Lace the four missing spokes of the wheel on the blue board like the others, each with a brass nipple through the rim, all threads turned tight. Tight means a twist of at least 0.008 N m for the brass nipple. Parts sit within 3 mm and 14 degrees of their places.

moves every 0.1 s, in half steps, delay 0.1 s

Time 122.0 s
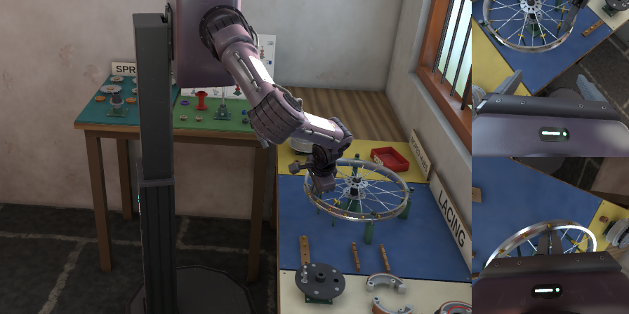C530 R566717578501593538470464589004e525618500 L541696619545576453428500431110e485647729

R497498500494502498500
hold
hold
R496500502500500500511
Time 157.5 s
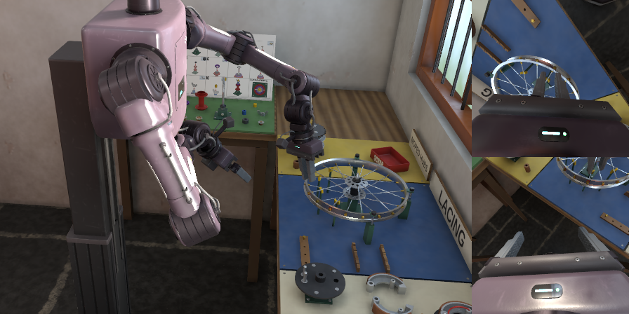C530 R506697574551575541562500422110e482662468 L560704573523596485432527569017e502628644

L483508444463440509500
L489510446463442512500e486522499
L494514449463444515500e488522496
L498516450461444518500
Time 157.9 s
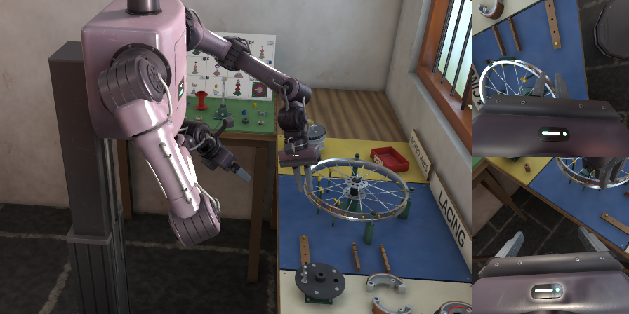C530 R505697574551575541562500422110e482663468 L557707561524592470408532523017e499633644

L498518453461446521500
L499520456463448522500
L499524456463448522500
L497536458464452520500
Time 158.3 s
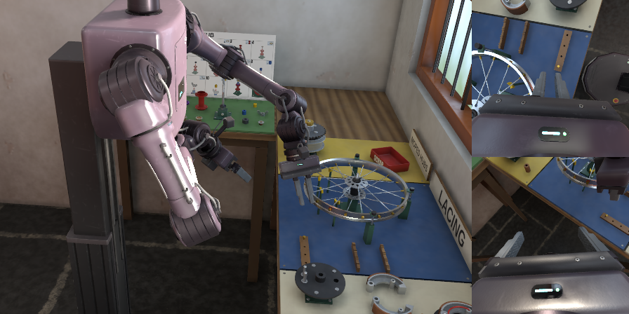C530 R506697574551575541562500422110e482663468 L557712551525585454404515477017e494640642

L498552460470460520500
L497556468479474514500
L500548480491488505500
L500536490
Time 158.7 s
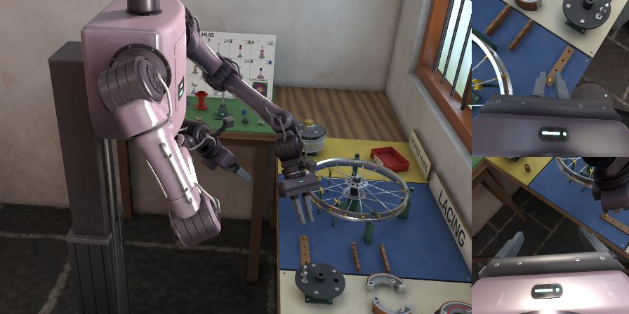C530 R506697574551575541562500422110e482663468 L557723545526580446410500456017e490647637

L498524496
L496514499
L497510498
L498510499
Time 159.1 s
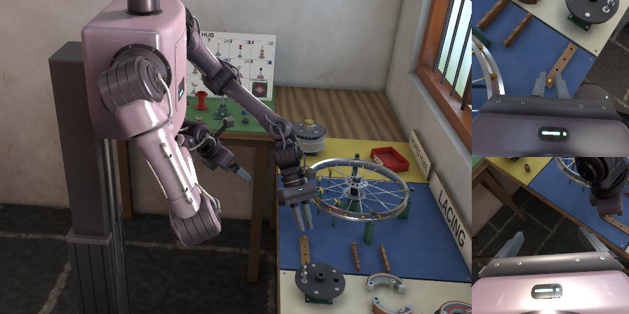C530 R505697575551575541562500422110e482663468 L557728545527580446410500456017e490649635

L498508499
L498504499
L498502499
hold
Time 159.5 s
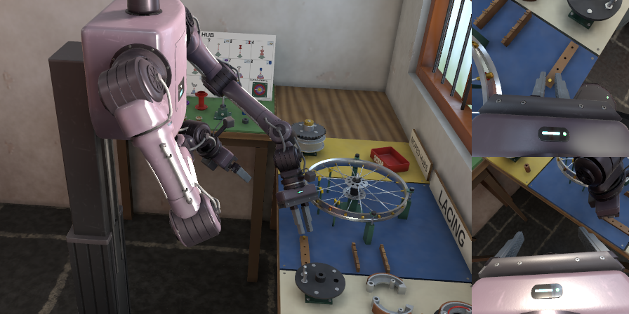C530 R506697574551575541562500422110e482663468 L557729545526580446410500456017e490649635

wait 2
L500500497
L498504496
L498508496
L497510498
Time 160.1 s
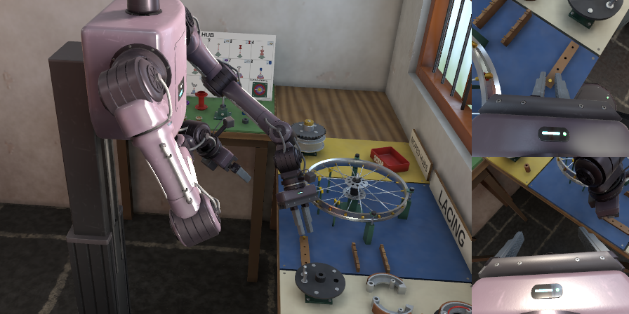C530 R506697574551575541562500422110e482663468 L557730544526580446410500456017e490650634

L498508499
L498508499
L498506499
L497504498
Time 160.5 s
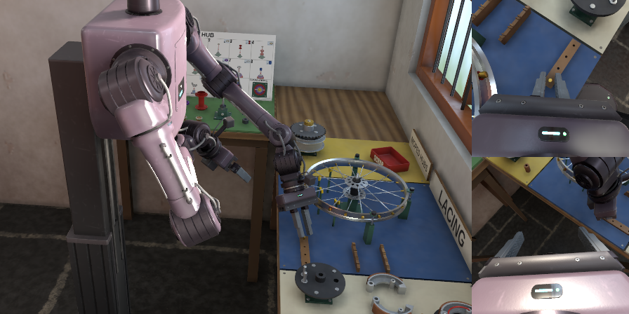C530 R506697574551575541562500422110e482663468 L557733544526580446410500456017e490650633

L497502498
hold
hold
L498498499500500500483
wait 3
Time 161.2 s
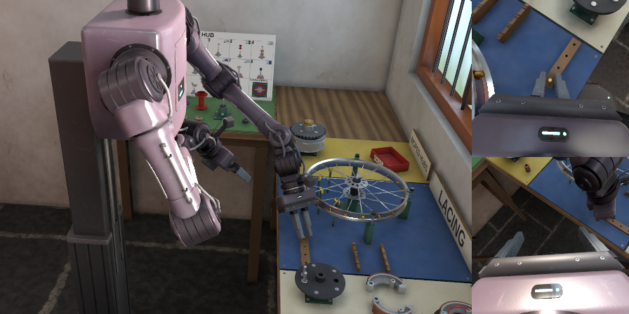C530 R506697574551575541562500422110e482663468 L557733544526580446410500456017e490650633

hold
hold
L498496499
L499478502501504496500
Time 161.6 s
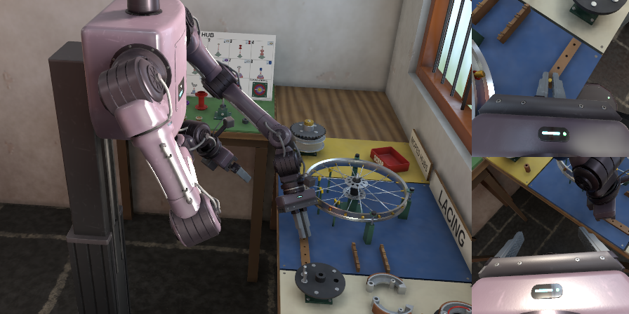C530 R506697574551575541562500422110e482663468 L557733544526580446410500456007e490650633

L499458507505512491500
L501454518509528479500
L502462527511546466500
L499468537513552460500
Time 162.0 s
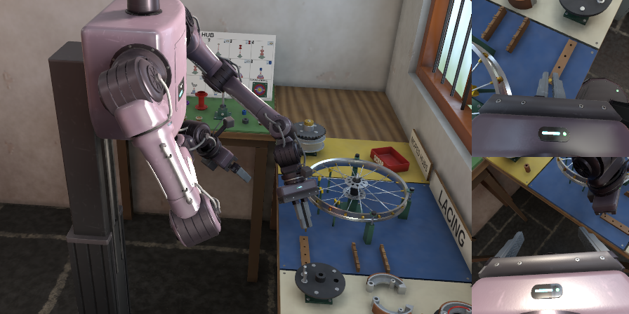C530 R506697574551575541562500422110e482663468 L558724548528579445404517476007e490645639

L496472545515552458500
L490476553516554457500
L485480559516552454500
L478484564514550453500
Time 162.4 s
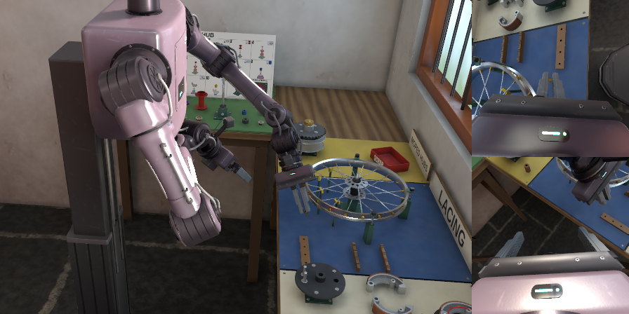C530 R506697575551575541562500422110e482663468 L557719560531575442414548517007e487635650

L475486569514550453500
L474488573515550451500
L474490573515550451500
L475490574514550453500
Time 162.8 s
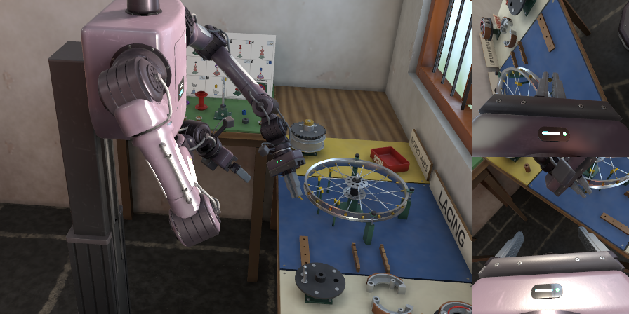C530 R505697575551575541562500422110e482663468 L551716578534569436455572553007e479624659

L480490575515548451500
L491494577516546449500
L506496581516546447500
L520498582514544445500
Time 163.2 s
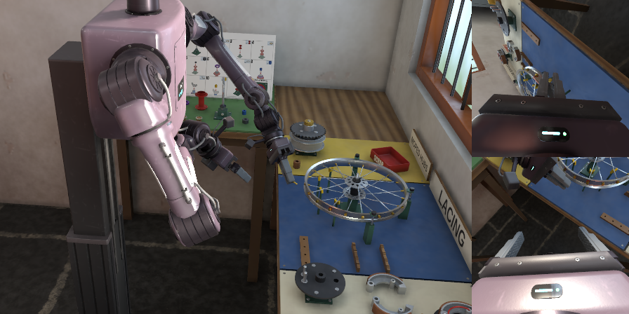C530 R505697574551575541562500422110e482663468 L550715594536563431500574568007e475617663

L531500584514540445500
L538504585514540443500
L541504585514540443500
L540504582514538443500
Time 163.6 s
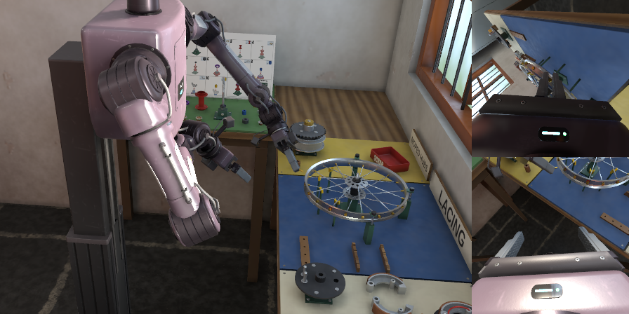C530 R505697575551575541562500422110e482663468 L559716613539554425550556566007e477619661

L540506576514536445500
L542512563512532449500
L545516550510526452500
L540512521509518466500
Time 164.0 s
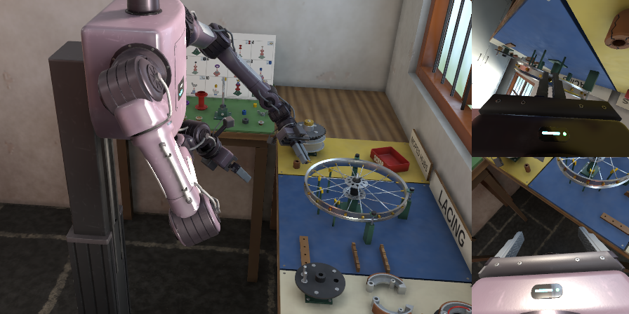C530 R505697575551575541562500422110e482663467 L569719628539544419581525553007e488629653

L533504490506508482500
L523498480502502491500
L511496483
L504494488500500500500
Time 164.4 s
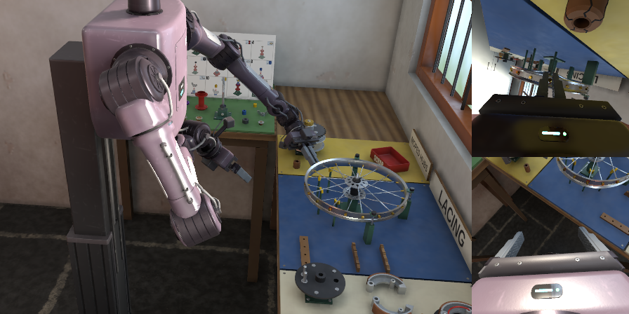C530 R506697574551575541562500422110e482663468 L575720625540542418585516550007e492632649

L503494490
L502496491
hold
hold
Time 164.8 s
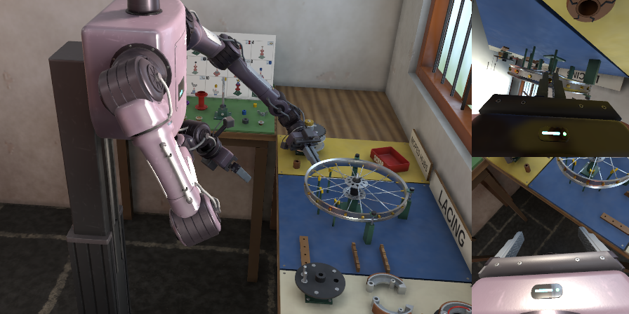C530 R506697575551575541562500422110e482663468 L576719624539542418585517550007e492632649

hold
hold
hold
L497496498
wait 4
L498496496
L499496494
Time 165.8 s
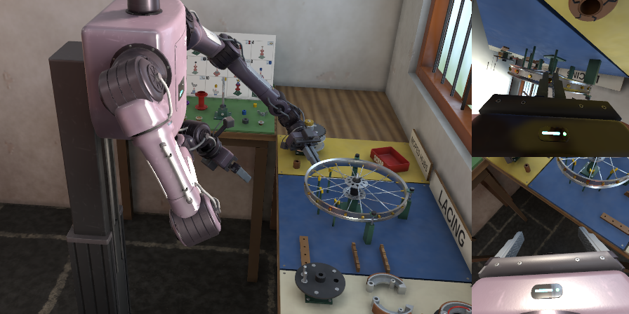C530 R506697574551575541562500422110e482663468 L575719624540542418585517550007e492631649

L501496493
L501496493
L501496493
L501496493
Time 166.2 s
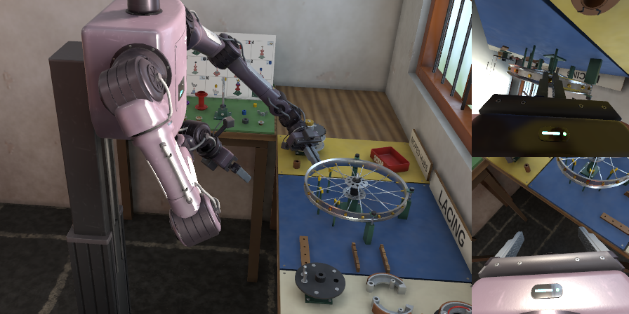C530 R506697574551575541562500422110e482663468 L576719623540542418585517550007e493631649

L501496493
L502496491
L503496490
L503496490
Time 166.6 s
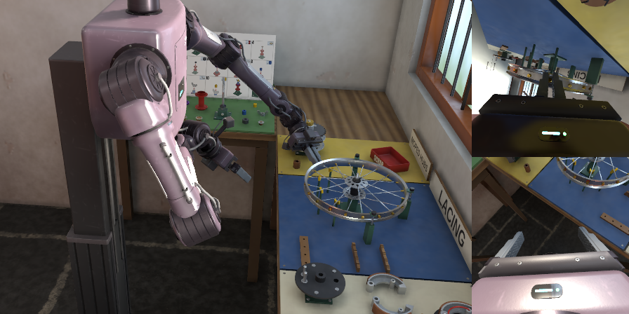C530 R506697574551575541562500422110e482663468 L577719621539542418585517550007e493631649

L503496490
L502496491507498491500
L501496496516494477500
L498496499519492469500
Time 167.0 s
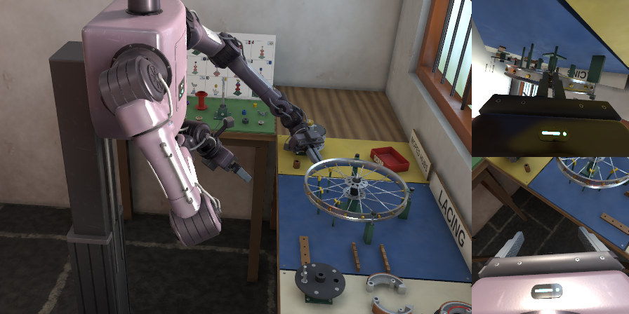C530 R506697574551575541562500422110e482663468 L578719620545543422585507552007e490630651

L498496499519492469500
L500498500520492470500
L500498500522492469500
L498498499522494469500
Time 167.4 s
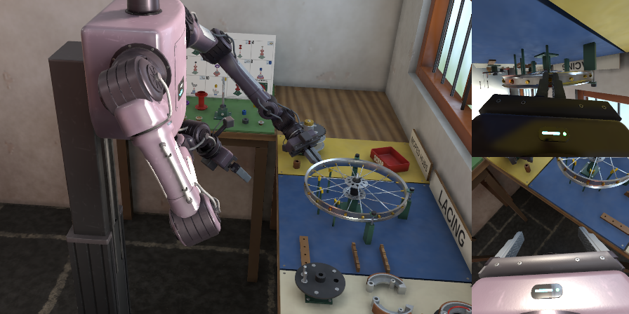C530 R505697575551575541562500422110e482663468 L578719620559542431580479556007e484629655

L498496499520494468500
L500496500520492468500e492508497
L499496502519492469500
L499498502520492470500
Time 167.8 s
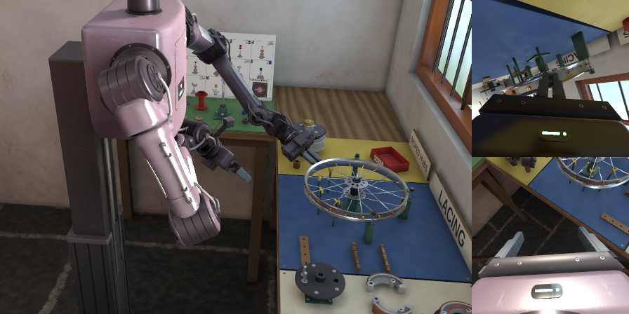C530 R506697575551575541562500422110e482662467 L579718621572536441569452555007e482630655

L496498502520492470500
L496498499513496480500
hold
hold
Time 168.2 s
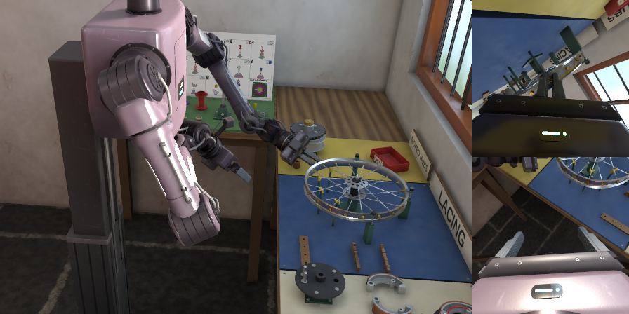C530 R505697574551575541562500422110e482662467 L578718621579530446559438551007e480633654

L498498499
hold
hold
hold
L500498497
